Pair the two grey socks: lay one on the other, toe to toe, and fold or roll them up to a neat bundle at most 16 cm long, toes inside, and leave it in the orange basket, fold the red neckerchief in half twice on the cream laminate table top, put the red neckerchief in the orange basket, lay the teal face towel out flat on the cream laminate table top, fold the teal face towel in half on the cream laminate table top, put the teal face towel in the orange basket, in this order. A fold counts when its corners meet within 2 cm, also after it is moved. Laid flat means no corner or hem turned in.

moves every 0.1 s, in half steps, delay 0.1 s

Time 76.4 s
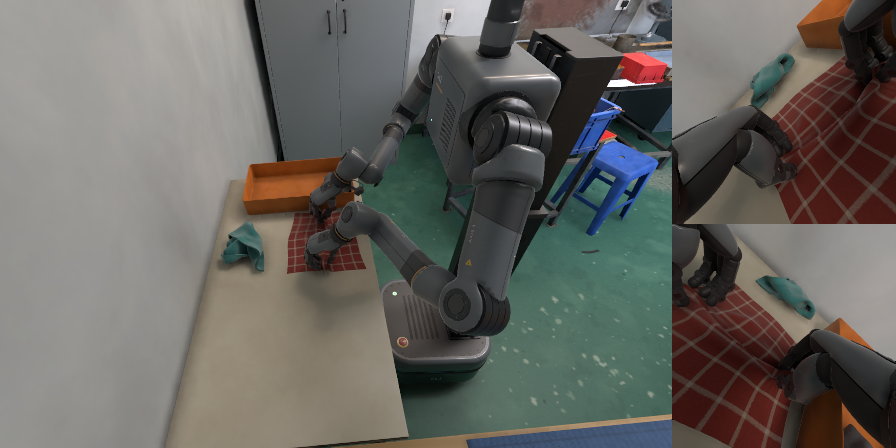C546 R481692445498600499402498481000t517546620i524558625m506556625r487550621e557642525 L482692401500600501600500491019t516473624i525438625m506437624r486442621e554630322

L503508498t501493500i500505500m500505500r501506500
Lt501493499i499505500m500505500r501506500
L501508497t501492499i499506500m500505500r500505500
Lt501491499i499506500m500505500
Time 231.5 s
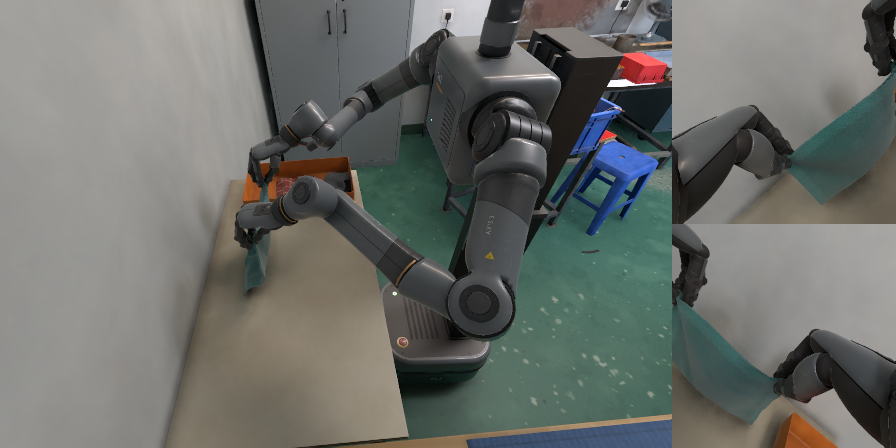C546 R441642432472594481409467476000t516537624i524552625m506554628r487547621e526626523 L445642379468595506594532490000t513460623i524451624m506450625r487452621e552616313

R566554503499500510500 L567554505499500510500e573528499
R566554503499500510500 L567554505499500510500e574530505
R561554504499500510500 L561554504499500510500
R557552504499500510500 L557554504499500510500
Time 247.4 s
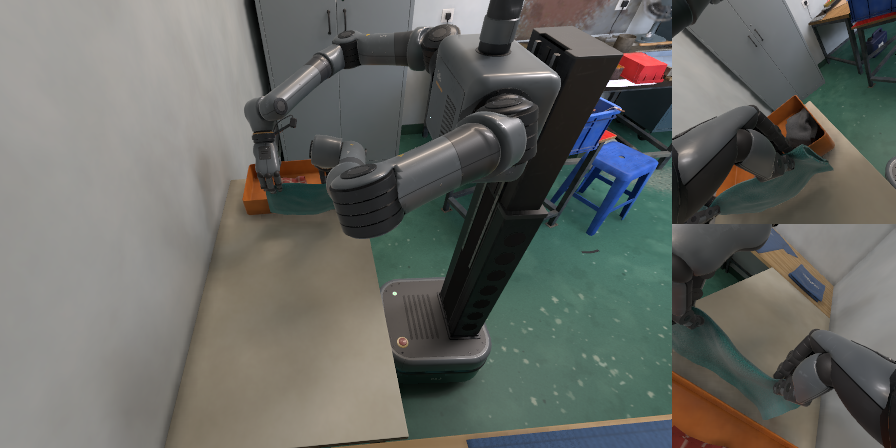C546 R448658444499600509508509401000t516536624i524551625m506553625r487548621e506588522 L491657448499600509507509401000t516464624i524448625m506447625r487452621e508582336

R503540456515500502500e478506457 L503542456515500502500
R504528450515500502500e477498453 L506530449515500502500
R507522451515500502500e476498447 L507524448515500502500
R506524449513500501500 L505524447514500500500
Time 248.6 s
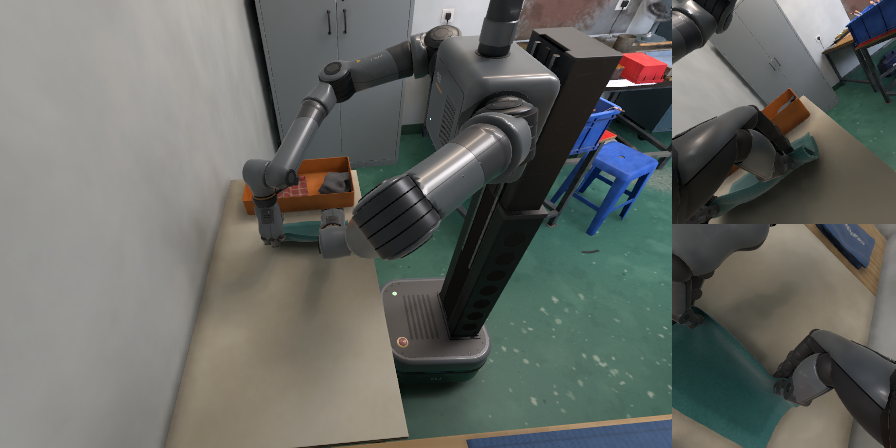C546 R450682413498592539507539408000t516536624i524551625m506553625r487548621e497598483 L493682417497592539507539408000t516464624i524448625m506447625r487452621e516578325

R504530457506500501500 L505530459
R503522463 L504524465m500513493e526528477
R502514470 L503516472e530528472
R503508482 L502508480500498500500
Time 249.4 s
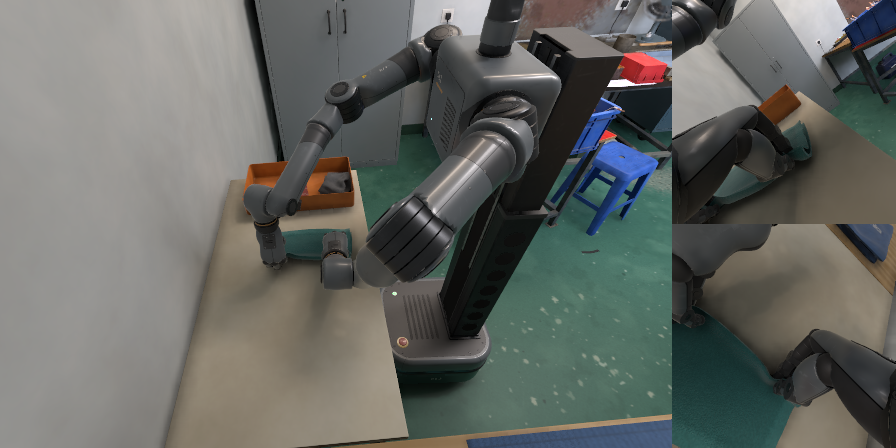C546 R451690402497590542507543410000t516536624i524551625m506552625r487548621e501603466 L494690405497591542507542409000t516464624i524448625m506447625r487452621e521584321

hold
Rt505532485i499482491m500491495r500502500 Lt505469485i499517491m500510494r500498500
Rt503515494i500497498m500502498r499508501 Lt502485494i500503497m500499497r499492500
Rt501495499i501513500m500512499r498518501 Lt501506499i501485501m500489498r498482501
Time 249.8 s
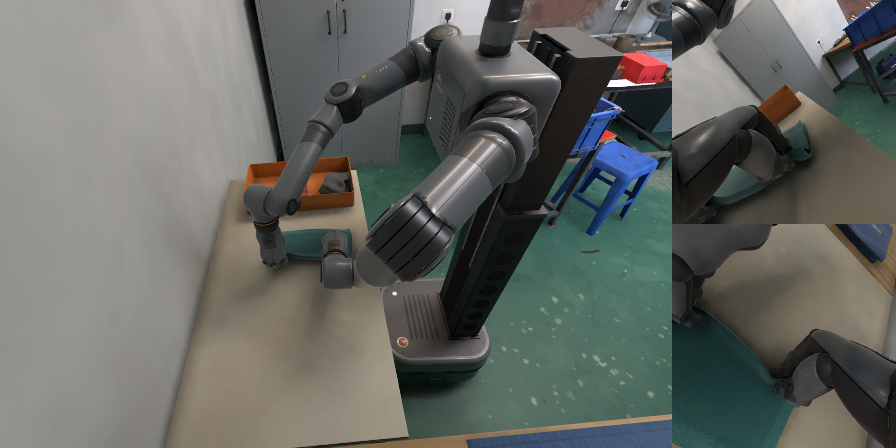C546 R451690402497591542507542410000t516536624i524551625m506553625r487548621e501603466 L494690405497591542507542409000t516464624i524448625m506447625r487452621e521584321

Rt501487500i502518500m500516500r498523501 Lt501515500i502483500m500484500r498480500
Rt501484501i502518500m500517501r499516500 Lt501518501i502483500m500484500
Rt500488501i501512500m500510501 Lt500512501i501491500m500491501r499492499
Rt500496500i500504499m500503500r500501499 Lt500504501i500497500m500497500
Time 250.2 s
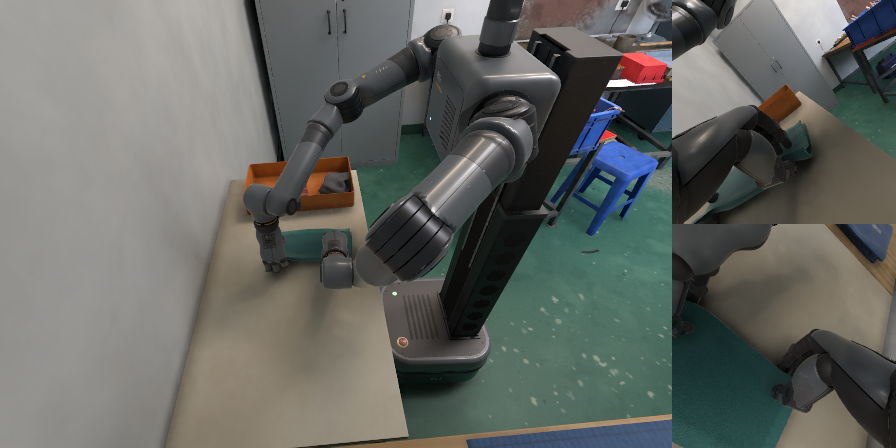C546 R451690402497591542507542410024t517527623i525567625m506568624r485570622e501603466 L494690405497591542507542409026t517474623i525432625m506432625r486432621e521584321

Ri500502500 Li500501500m500501500
Rm500499500 L500502500
Lt499500500
hold
hold
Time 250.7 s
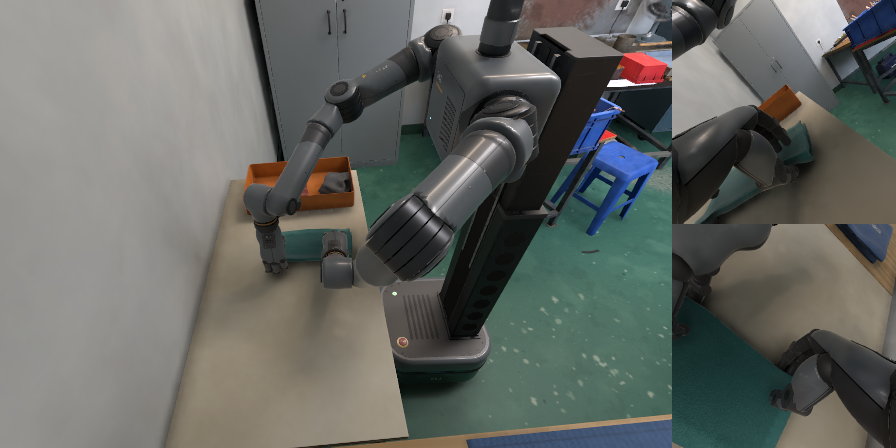C546 R451690402497591542507542410031t517522623i526570624m506571625r485570621e501603466 L494690405497591542507542409031t517477624i526429625m506429624r485429621e521584321

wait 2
R500496496 L500496496
R499486484 L502486485503502501500e516494485
R501478478496500500500 L502480480498502501500e519488481
R503476482488500500500e491486515 L503478482490500499500e516476485
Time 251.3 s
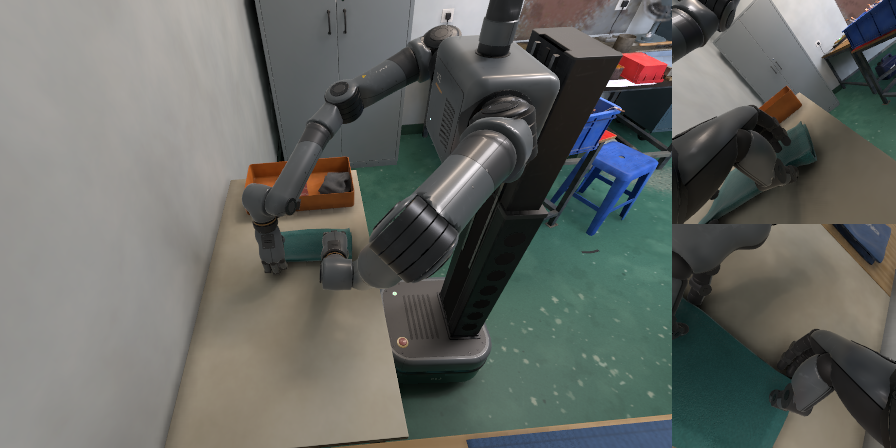C546 R451688400497591542507542410032t517522623i526571625m506571625r485570621e501603465 L495688403497591542506542409031t516477624i526429625m506429624r485429621e522583320

R502480492483502499500 L502478492485500498500
R498484501482500497500 L500484500483500499500e505478497
R500492504482500497500i500499500 L500492504483500499500
R500492504483500499500 L498492504483500499500
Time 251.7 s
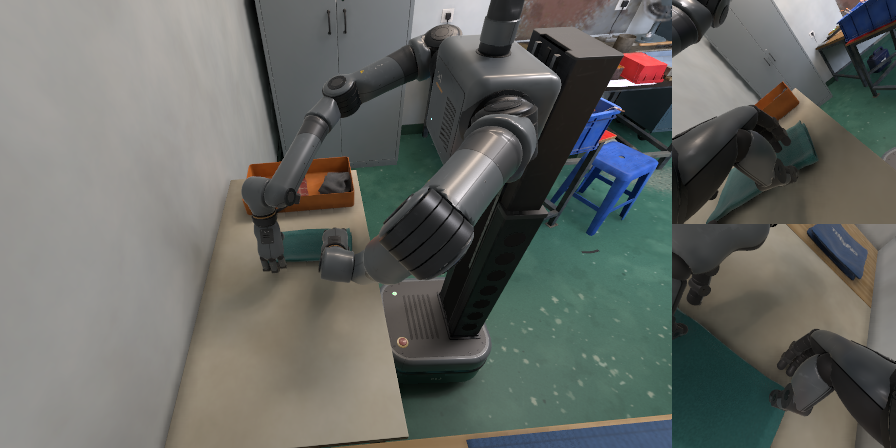C546 R451684398498595531507531405032t517522623i526571625m506571625r485570621e500601470 L495684401498595532506532405031t516477624i526429625m506429624r485429621e524578318

R500492504483500499500 L499492506483500499500
R499494506482500497500 L499492506483500499500
R500494507482500497500 L500494507483500499500
R500494507483500499500 L500496507482500497500
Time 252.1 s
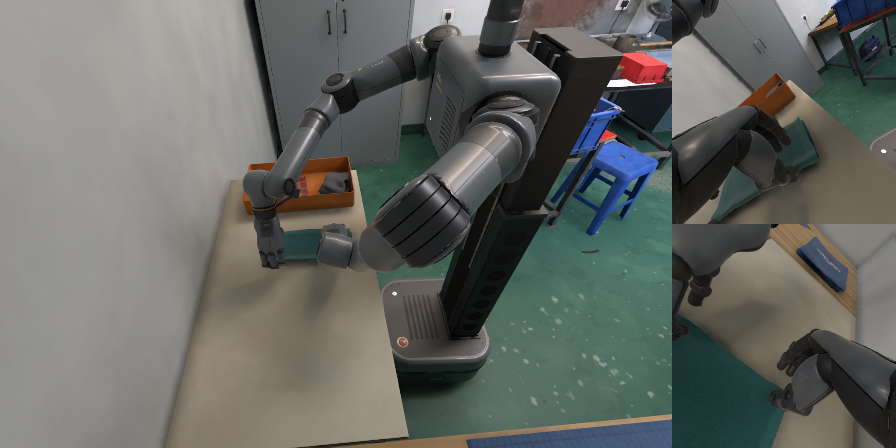C546 R451683398499598518507518402031t517522623i526570625m506571625r485570621e499602478 L494683402499598519507519402031t516477624i526429625m506429624r485429621e523574319

R501496509483500499500 L501496509482500497500
R499498510483500499500 L499496510483500499500
R499500510483500499500 L501498509484500501500
R500500507486500500500 L500498507486500500500
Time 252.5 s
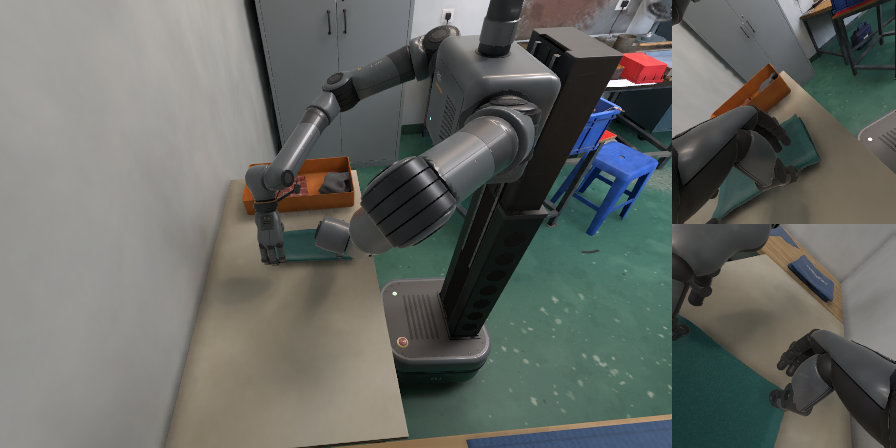C546 R451682400499600506508506400031t517522623i526570625m506571625r485570621e499605486 L495682403500600506507506400031t516477624i526429625m506429624r485429621e519569323

R500500504490500499500 L499498503490500499500
hold
L500500500
hold
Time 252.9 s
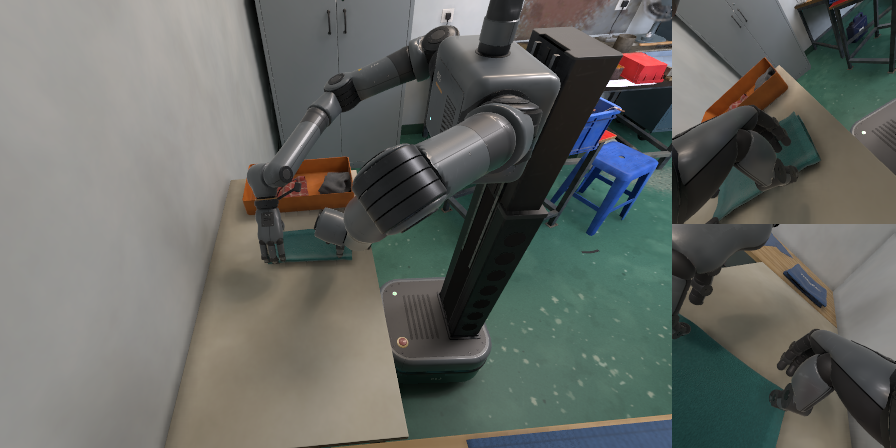C546 R451682400500600499508499400031t517522623i526570625m506571625r485570621e500607489 L494682404500600500507500400031t516477624i526429625m506429624r485429621e517567326

hold
hold
R500502500502502499500 L500504500503502501500
R501522497512506500500 L496522493510506501500
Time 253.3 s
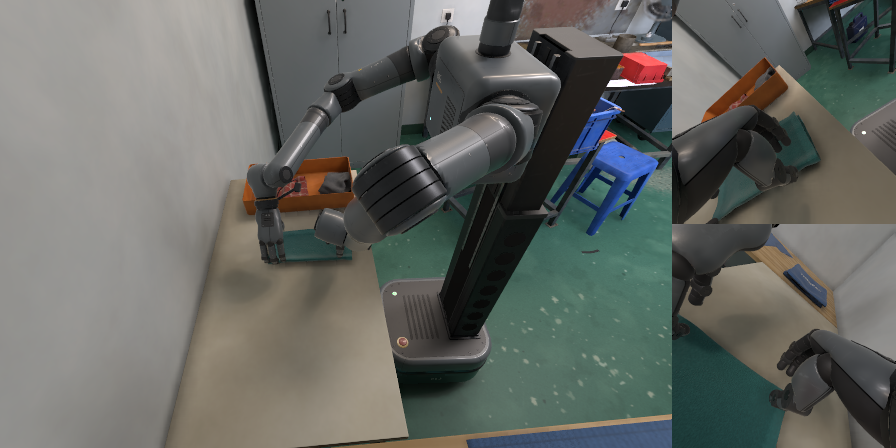C546 R451682400500600500507500400031t517522623i526570625m506571625r485570621e500607489 L494682404500600501507501400031t516477624i526429625m506429624r485429621e517567326

R501542494519510500500 L491542486514508500500
R500542496514508500500 L494542490512506500500
R499530498 L498528497
R500518504501500502500 L500504500
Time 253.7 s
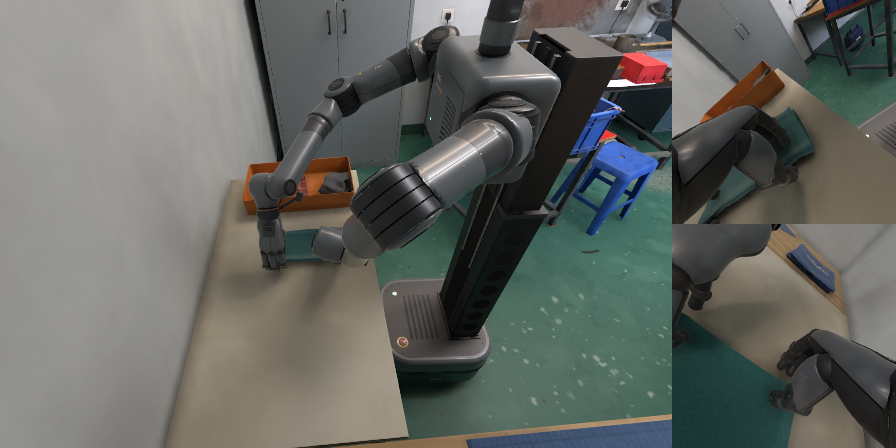C546 R451690400501600509502509400031t517522623i526570625m506571625r485570621e501608484 L493690402500600509502509400031t516477624i526429625m506429624r485429621e516573326

R502508503 L501494502
R501504502
R500506500 L502502499
hold
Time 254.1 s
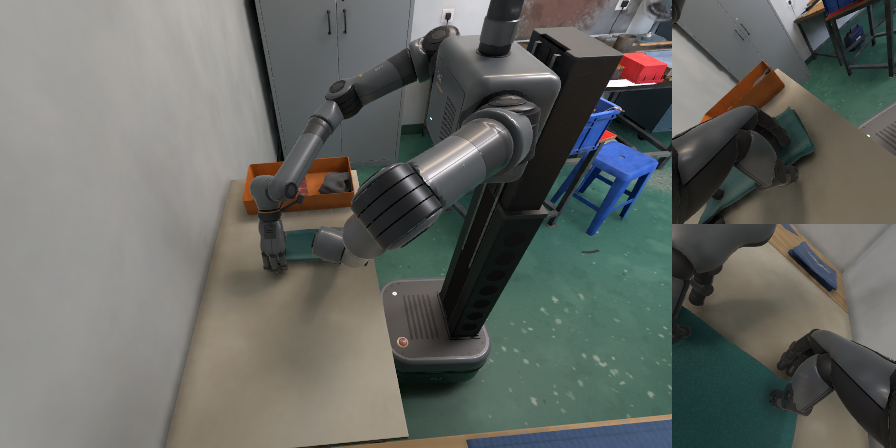C546 R451691400500600509502509400031t517523623i526570625m506571625r485570621e501609483 L493689402500600508502508400031t516477624i526429625m506429624r485429621e516574326

Ri500501500
hold
Ri500502500
Rt500501501
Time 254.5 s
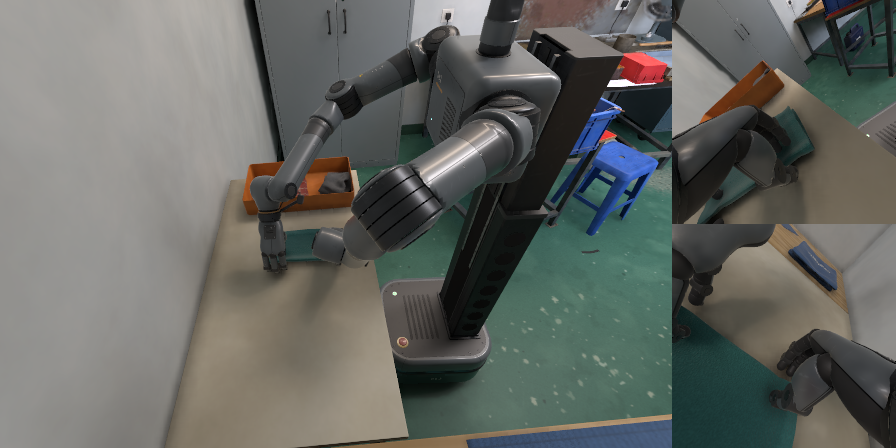C546 R451691400500600509502509400031t517522623i526570624m506571625r485570621e501609483 L493690402500600508502508400031t516477624i526429625m506429624r485429621e516574326

L500502500
Ri500502501
L498504501
L498504501
hold
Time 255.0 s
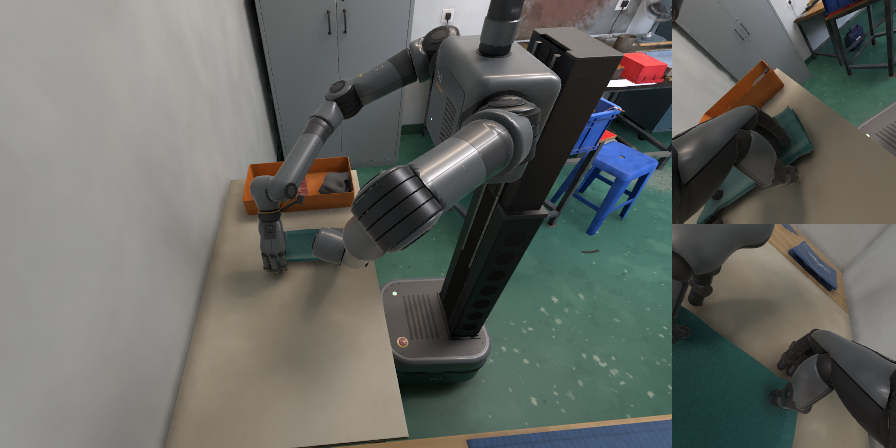C546 R451691400500600509502509400031t517523624i526571625m506571625r485570621e501609483 L493690402500600508502508400031t516477624i526429625m506429624r485429621e516575326

R501506502
hold
Rt499500499
hold
L500502500
L500504500
R500504500 L498504501
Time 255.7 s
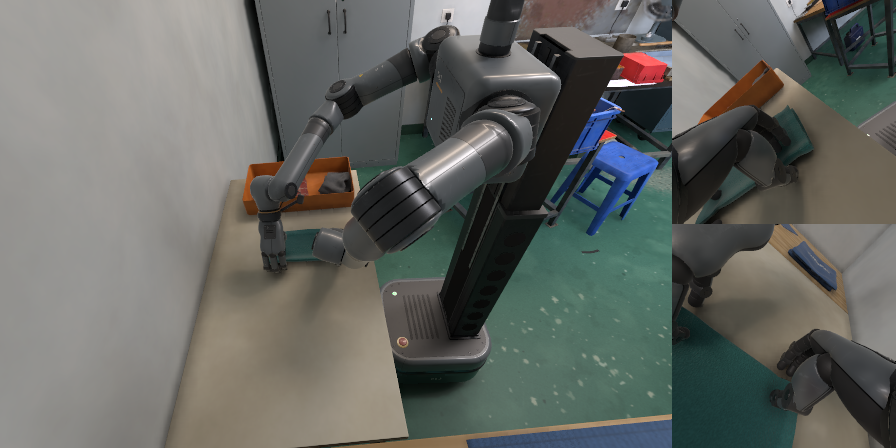C546 R451691400500600509502509400031t516523623i526570625m506571625r485570621e501609483 L493690402500600508502508400031t516477624i526429625m506429624r485429621e516575326

L498504501
Rt500501500
Ri500502500
hold
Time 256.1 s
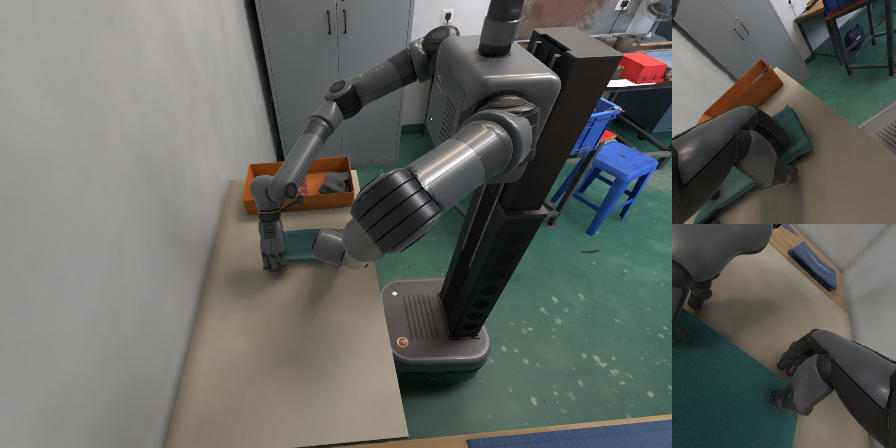C546 R451691400500600509502509400031t516523623i526571625m506571625r485570621e501609483 L493691403500600509502509400031t516477624i526429625m506430624r485429621e516576326

hold
L500502500
Rt501500500
L499504498m500499501
R501506502
hold
Rt501501501 L500502500
hold
Lm500499500
hold
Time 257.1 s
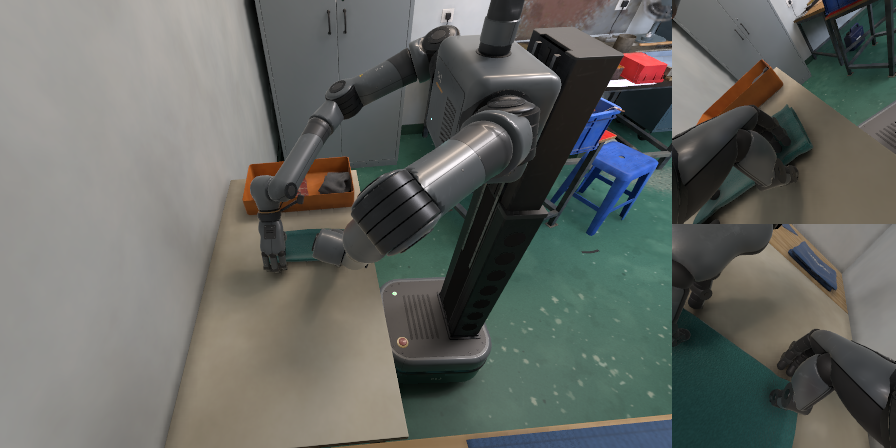C546 R451691400500600509502509400031t517523624i526571625m506571625r485570621e501609483 L493691403500600509502509400031t516477624i526429625m506430625r485429621e516576326

Rt500507500i500496500m500495500r500495500 L498502501t500494500i500505500m500505500r500505500
R500504504 L500502504
R500504507i500495500m500495500r500495500 L500502507i499505500m500505500
R500504507t500508499i500495500m500495500r500495500 L499502506t501495500i499506500m500506500r500505500
R500506507t500507499i500495500m500495500r500495500 L499504506t500495500i500505500m500505500
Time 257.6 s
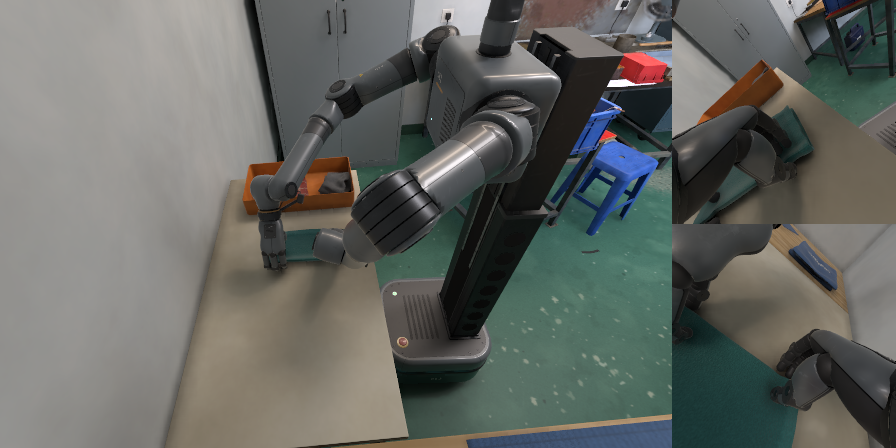C546 R451691401500600510502510400022t517528624i525567625m506566625r486566621e501609483 L493691403500600509502509400022t516472624i525434625m506434625r486433621e516577326

R500506507t500506499i500495500m500495500r500495500 L499504506t500495500i500505500m500505500r500504500
R500504507t500506500i500495500m500495500r500495500 L499504506t500495500i499506500m500505500r500505500
R500504507t500505500i500495500m500495500r500495500 L499504506500500500500t500495500m500505500
R500504507t500505500i499495500m500495500r500495500 L499504506t500494500i499506500m500505500r500505500
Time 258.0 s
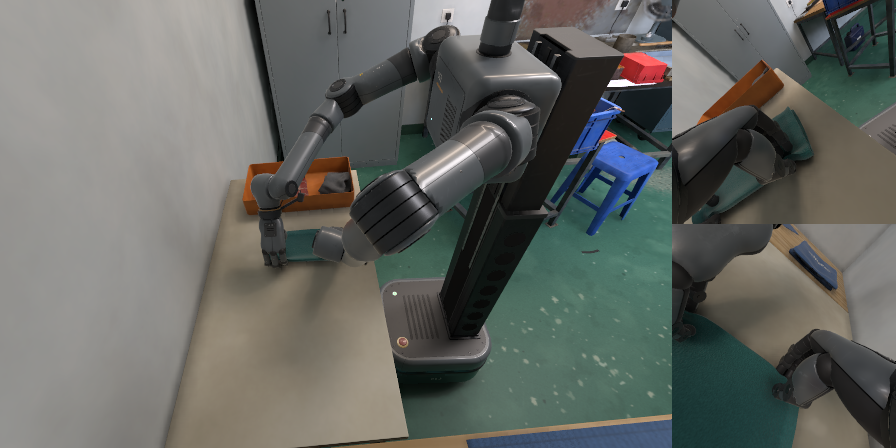C546 R451691402500600510502510400011t516533624i525561625m506561625r486560621e501609485 L493691405500600509502509400011t517467624i525440625m506440624r486438621e515577327

R501504509t500506500i499494500m500494500r500495500 L499504506t500494500i499506500m500505500r500505500
R499506510t501507500i499494500m500494500r500495500 L500504507t500492499i499506500m500505500r500505500
R499506510t501507499i499493499m500494499r500495500 L500504507t501496499i499507499m500505500r500505500
R499506510t501503499i499491499m500493499r500495500 L499504506i499507498m500506499r500505500
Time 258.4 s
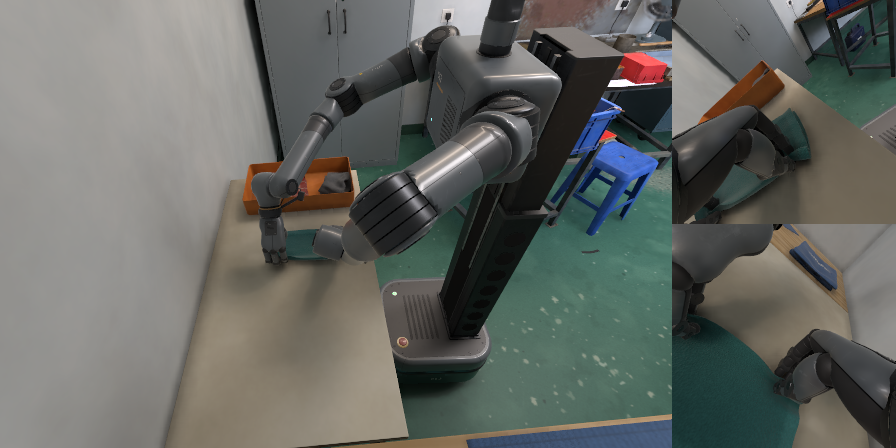C546 R451691403500600509502509400004t516536624i524558626m506556625r487555621e501609486 L493691406500600509502509400005t516466625i524445626m506444625r487444621e515578327

Ri499491498m500497498r500495500 Lm500506499r500505500
R499504506t502513496i499493497m500495497 Lt502488497i500505498m500502499r500505500
Rt504528490i499487494m500493495 Lt503474491i499512495m500505497
Rt506539482i498481490m500488494 Lt505462484i498519492m500508495
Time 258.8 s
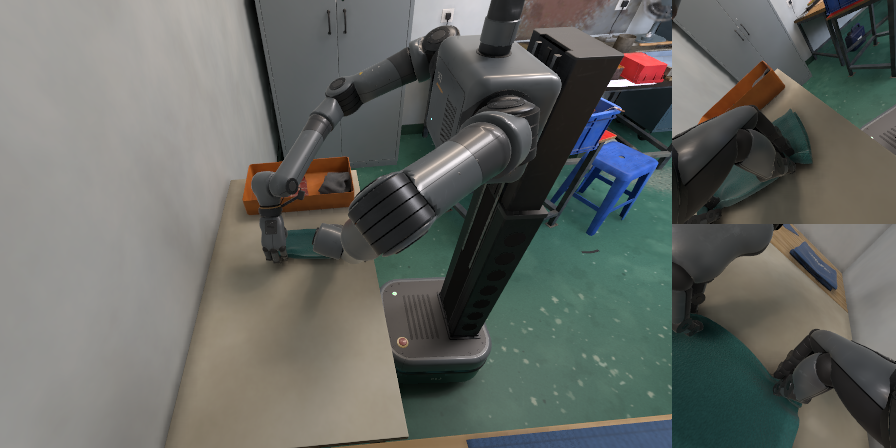C546 R451691404500600509502509400002t515535625i524553626m506554626r487549621e501609487 L493691407500600509502509400003t515468625i524449625m506448625r487449621e515578327

Rt507540480i498479489m500487493 Lt506460481i498522490m500510494
Lr500501500
Ri498479490 Lt507460480m500511494
R500500500 L500500500
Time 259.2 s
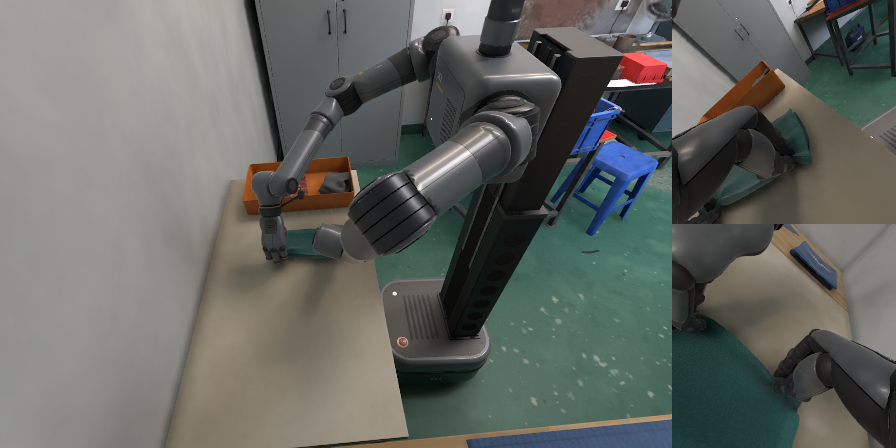C546 R451691405500600509502509400001t515538624i524554625m506556626r487548621e501609487 L493691407500600509502509400000t515465625i524449625m506448625r487452621e515578327

R500490500 L500490500
R500478500 L497478499i498522489
R500468500 L497468499t507461481
R501466502 L498466501
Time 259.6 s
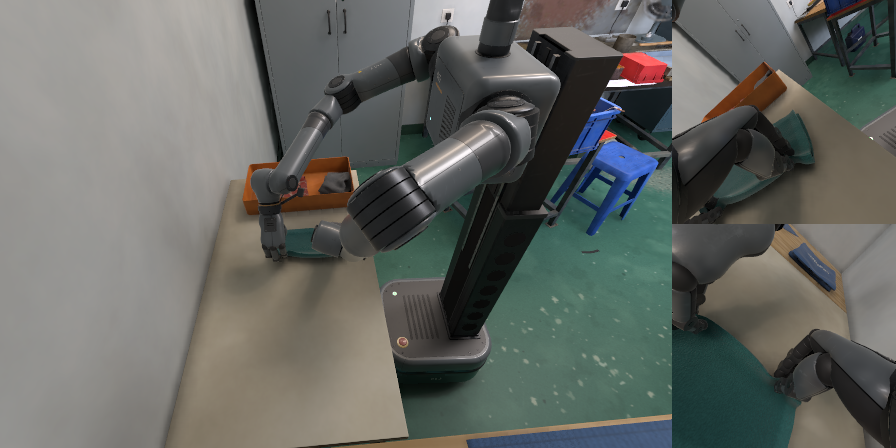C546 R451689405500600509502509400000t515538624i524554625m506557626r487548621e501608489 L493689407500600509502509400000t515464624i524449625m506448625r487452621e515576327

R503472501 L500472500
R503482501 L500482500
hold
hold
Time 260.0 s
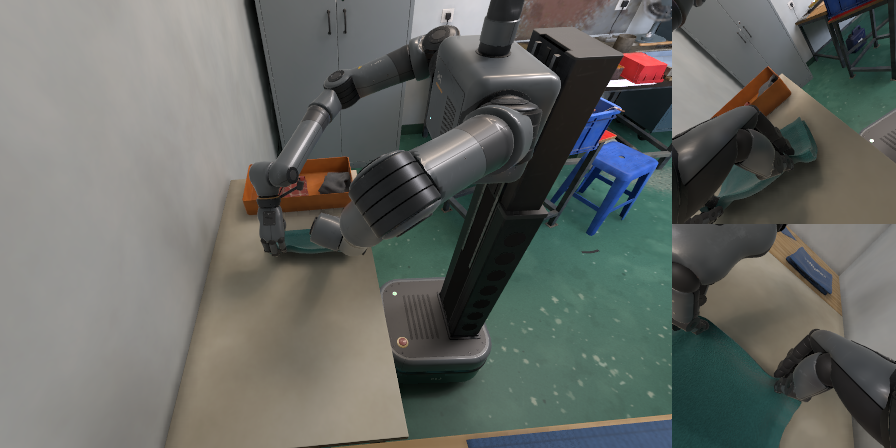C546 R451683405500600509502509400000t515538624i524554625m506557626r487548621e500605491 L493683407500600509502509400000t515463624i524449625m506448625r487453621e515570327

hold
hold
R500484500 L500484500
R500466500 L499464503
R497444507 L498444508
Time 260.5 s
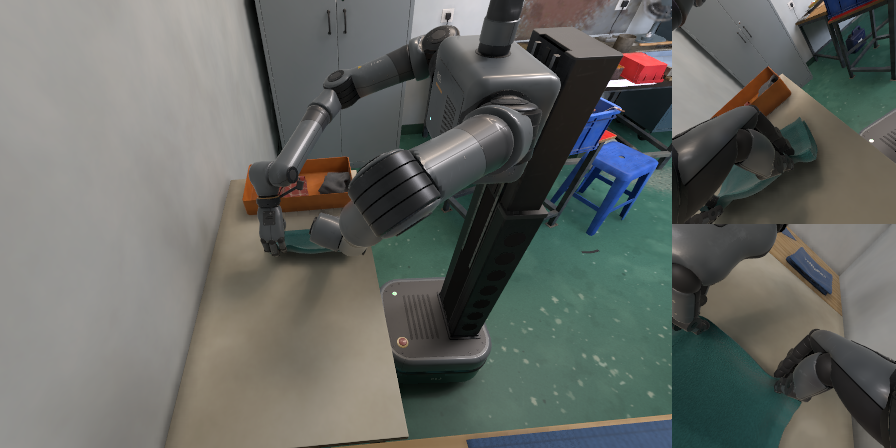C546 R451682405500600509502509400000t515538624i524554625m506557626r487548621e500605492 L493682407500600509502509400000t515463624i524449625m506448625r487453621e515568327

R495430518e492462529 L497432518
R491426539e493456542 L492428540
R486428556500498500500 L485428562500498500500
R481432571 L480430574
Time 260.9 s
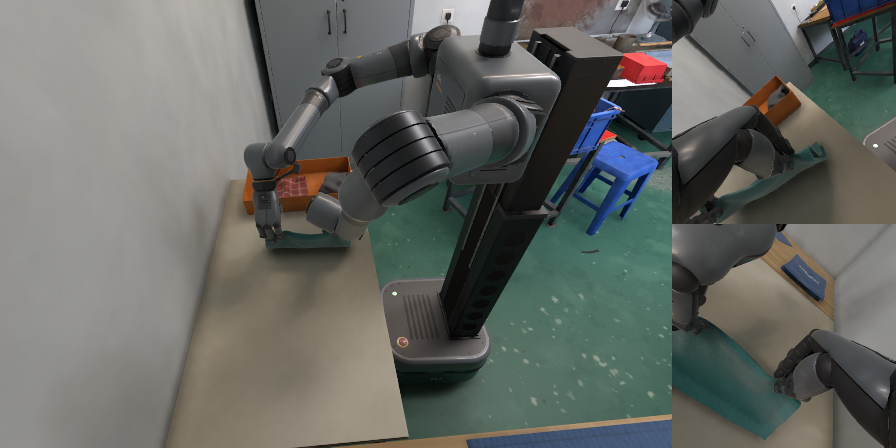C546 R450668408499600509502509400000t515538624i524554625m506557626r487548621e498597498 L492668411500600509502509400000t515463624i524449625m506448625r487453621e516556331

R478432578499498498500 L479432579500498500500
R479434579501496497500 L479434582500498500500
R478434578 L479434582500496500500
R477438580 L479436587
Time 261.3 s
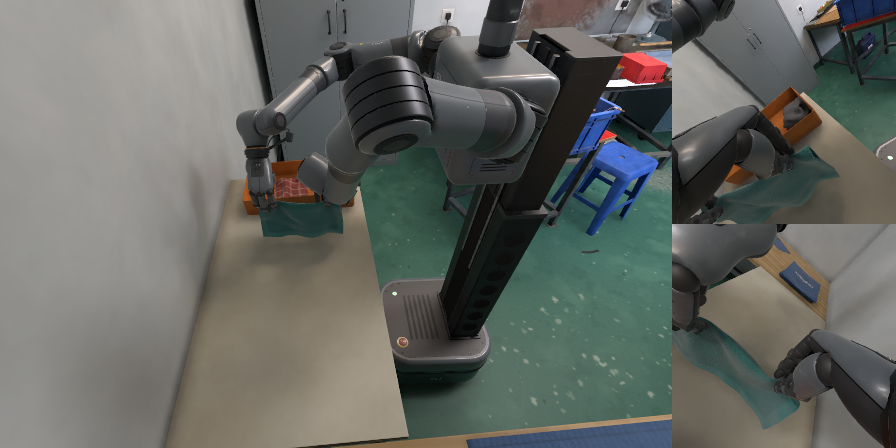C546 R446653425500600509504509401000t515538624i524554625m506557626r487548621e500591510 L487654428500600509504509400000t515463624i524449625m506448625r487453621e513546342

R478446585502498499500e517470541 L478446589
R478464592e517474539 L475462596503498501500
R473480600 L474478601
R472494603502500499500 L474492601503500501500
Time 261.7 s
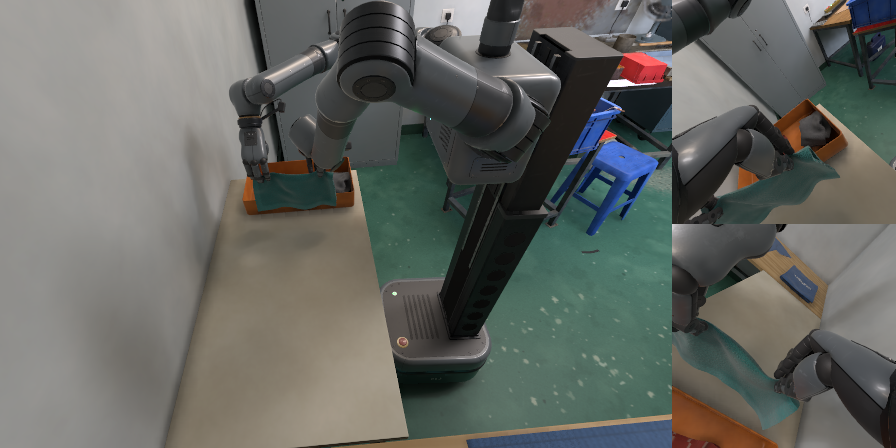C546 R442643440499600510506510401000t515538624i524554625m506557626r487548621e504585519 L483643444500600508505508401000t514463624i524449625m506448625r487453621e510538359

R472498603504500500500 L474498604
R474500604 L474500604504500502500
R474498604e511494517 L474498604
R475500603503500501500e509494514 L472500603506500501500
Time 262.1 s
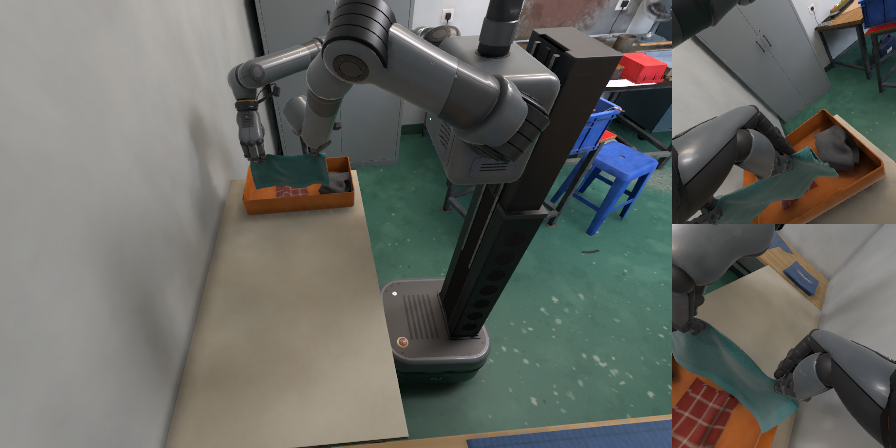C546 R436641462499599511506511401000t515538624i524554625m506557626r487548621e508585526 L477641466500600510506510401000t514463624i524449625m506448625r487453621e507540379

R476502600504500500500e504496507 L472502603
R477510595507500500500 L476512593506500501500
R479520582507500500500 L480520584508498502500
R486538561513500501500 L485540559513498501500
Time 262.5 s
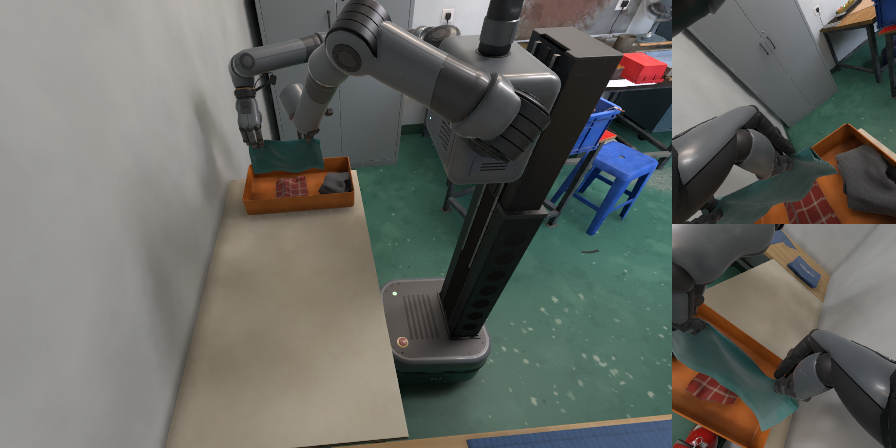C546 R430642487499599513506513401000t515538624i524554625m506557626r487548621e509584528 L471642491500599512505512401000t514463624i524448625m506447625r487453621e508546399

R493552538517500501500 L490554537518500503500
R497550528519500500500 L494552528520500502500
R499542529517500501500 L493542526518500503500
R501534523513500501500e502502499 L497538521513500501500
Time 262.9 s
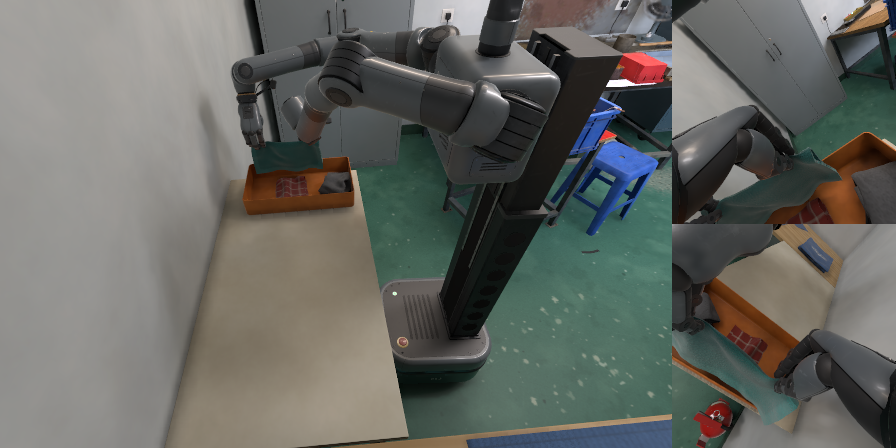C546 R428652498499597524506524403000t515538624i524554625m506556626r487548621e509587526 L469651502499597523506523403000t514463624i524448625m506447625r487453621e502563400

R502534515 L500538514
R499534506503500501500 L502536506503498501500
R502536499 L501534497
R501532487 L499534487
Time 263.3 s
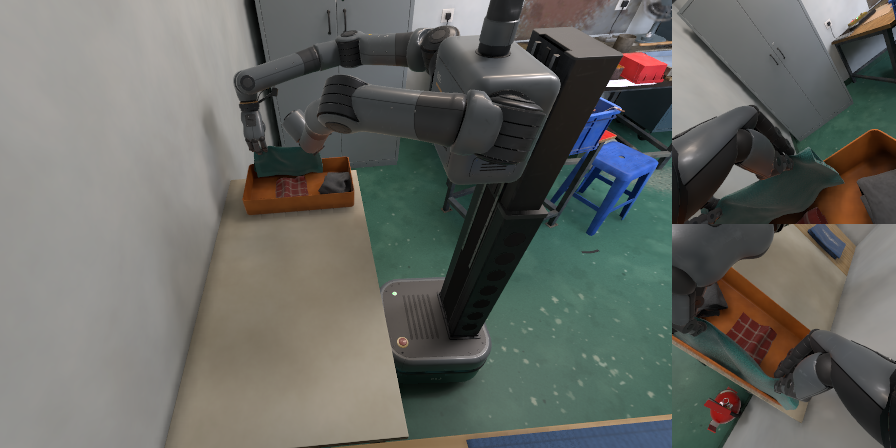C546 R427658502499596529506529404000t515538624i524554625m506556626r487548621e508589525 L469658506499596529506529404000t514463624i524448625m506447625r487453621e501575399

R502530480 L499530479
R502524470 L502524470
R504518462 L504518462
R503516456 L503518456
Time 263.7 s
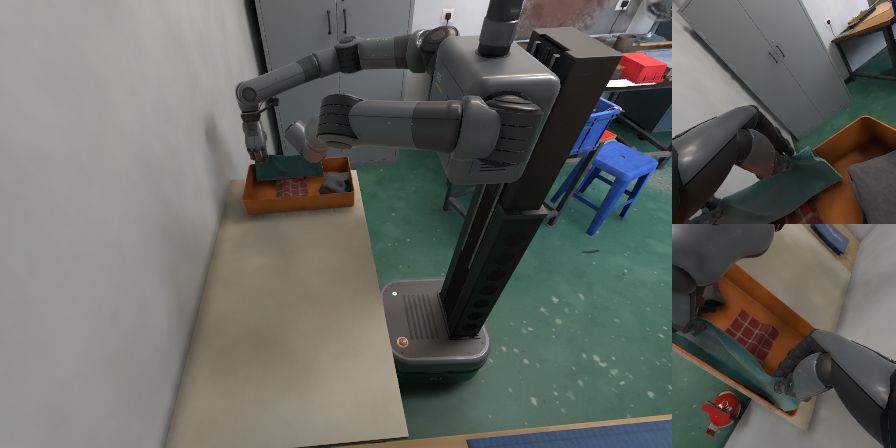C546 R428665499499595530506530405000t515538624i524554625m506556626r487548621e507592523 L469665503498596529506529405000t514463624i524448625m506447625r487453621e499581395

R503518453 L503520453
R504524450 L504524450
R503528448e489508479 L505528447
R505532447 L504534446
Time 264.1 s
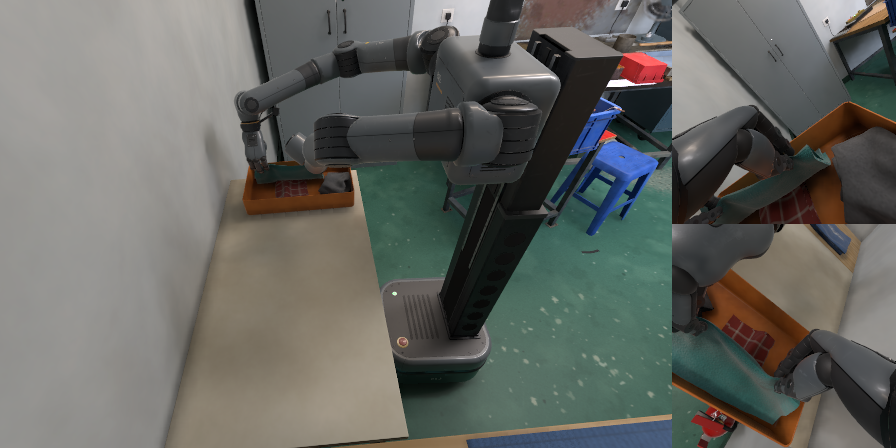C546 R428670488499595530506530405000t515538624i524554625m506556626r487548621e506595520 L470670492498596529506529405000t514463624i524448625m506447625r487453621e498586384

R503534448 L502536447
R502536451 L502536451
R503536456 L504534457
R505530464 L504530465
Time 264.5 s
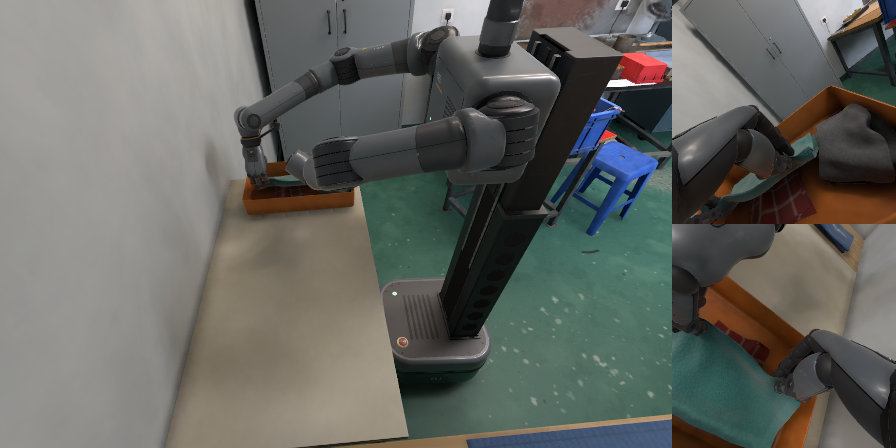C546 R429677477499595530506530405000t515538624i524554625m506556626r487548621e504598514 L470677481498596529506529405000t514463624i524448625m506447625r487453621e498591374

R503520472 L503522472
R500510486 L501510483
R501504494
L500500500
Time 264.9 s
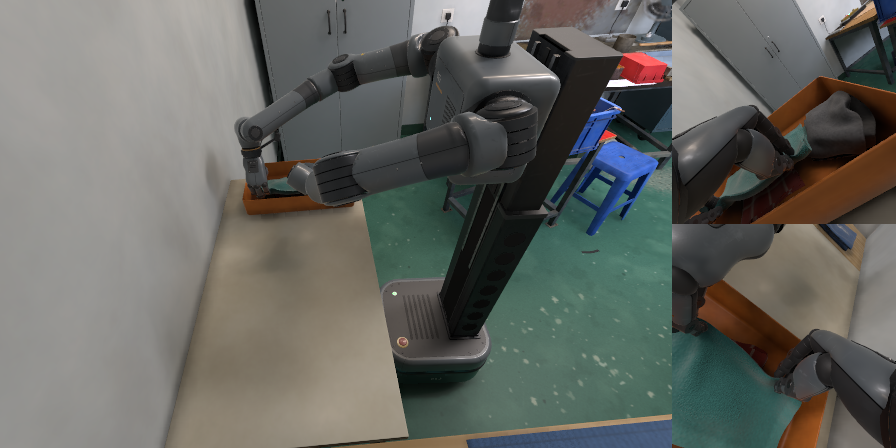C546 R429682471499595530506530405000t515538624i524554625m506556626r487548621e503601510 L471682475498596530506530405000t514463624i524448625m506447625r487453621e499595369

hold
hold
hold
Rt506534484i499482492m500488494r500501500 Lt507466484i498520491m500509495r500498500
Rt503517492i500494496m500497496r499508500 Lt504483493i500506497m500500498r499492500
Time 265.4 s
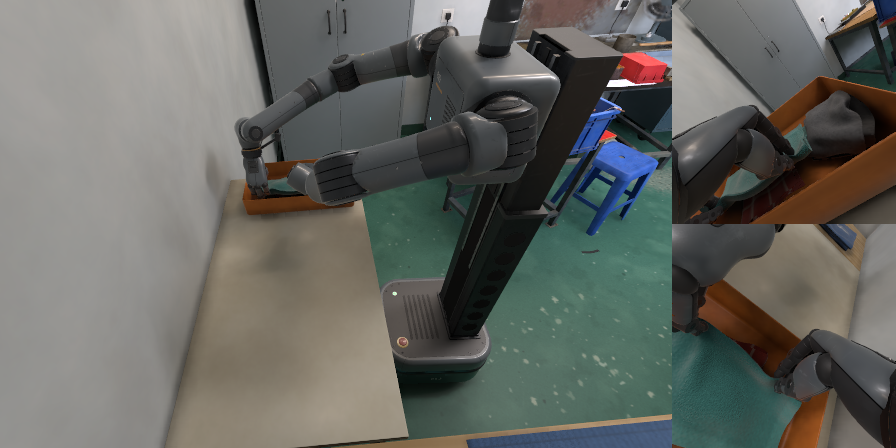C546 R430682471499595530506530405000t515538624i524554625m506556626r487548621e503601510 L471682475498596529506529405000t514463624i524448625m506447625r487453621e499595369

Rt502497498i501508499m500507498r499515500 Lt503502498i501491499m500490499r499485500
Rt501489500i501512500m500510499r499516500 Lt502510500i501486500m500488500r499483500
Rt502486500i501513500m500510500 Lt503512500i501485499m500488500r499488500
Rm500506500r499506500 Lt501511501m500493501
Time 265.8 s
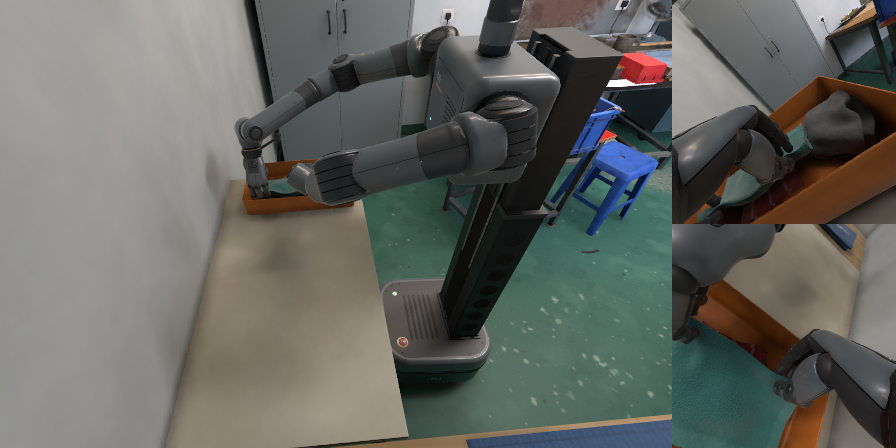C546 R430682471499595530506530405013t517533623i525562625m506564624r486563621e503601510 L471682475498596529506529405013t516467623i525439625m506437624r486437621e499594369

Rt500496500i500503500m500501500 Lt500504500i500497500m500498500
Ri500499500 Lr500499500
Lt500499500
Rt500501500 Lt500499500
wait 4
R501492497 L501492497
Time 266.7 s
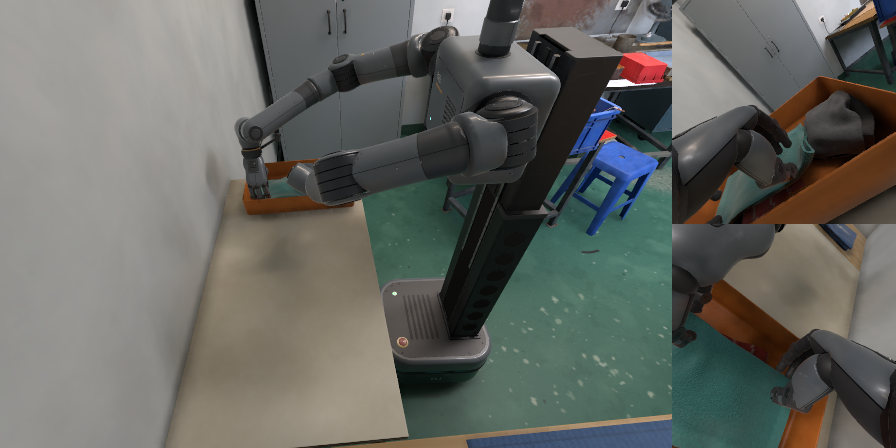C546 R430682471499595530506530405023t517527623i525566624m506567624r486566621e503601510 L471682475498596529506529405023t517473623i525433625m506433625r486433621e499595369

R500478493 L501478494
R501464490 L501466490
R501456490 L501456490
R501446494e498470515 L501446494
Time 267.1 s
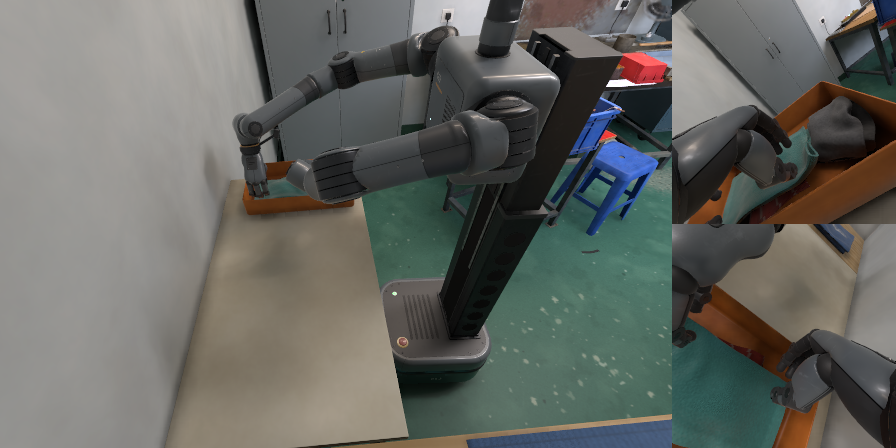C546 R430678470499595530506530405023t517527623i525566624m506567624r486566621e503599512 L471678474498596529506529405023t517473623i525433625m506433625r486433621e498591367

R499434503e501462521 L501434502
R506424513496502500500 L504426500496498500500
R513414520488506500500 L517420489487494499500
R524420527481510500500 L530426476481488496500
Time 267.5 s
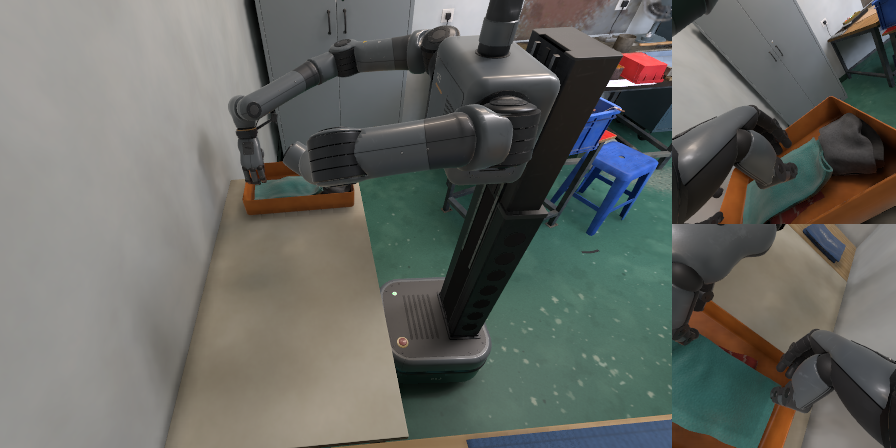C546 R430665470498596529505529404023t517527623i525566624m506567624r486566621e504592517 L471664473498596528507528404023t517473623i525433625m506433625r486433621e497580364

R531434527474512500500 L539440461476484496500e513414480
R533452526472514501500 L541458453473484495500e517422482
R528462522474514500500 L538468455473486495500e518424495
R523472518478510499500 L530478465479488497500e517436504
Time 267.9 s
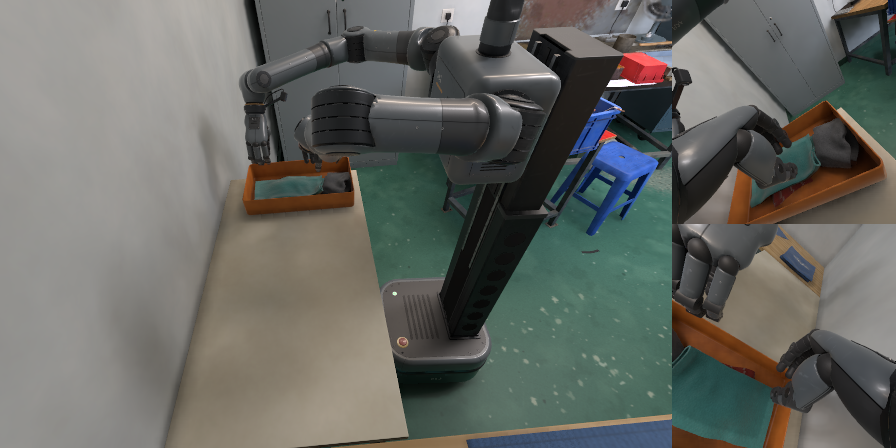C546 R436650475499599512497512401023t517527623i525566624m506567624r486566621e513587531 L479651465498599512517512402023t517473623i525433625m506433625r486433621e500562360

R516480514486508500500 L520486476485492498500e514450508
R508490509493504500500 L511492484492494498500
hold
R499500498499500498500 L501500497499500498500
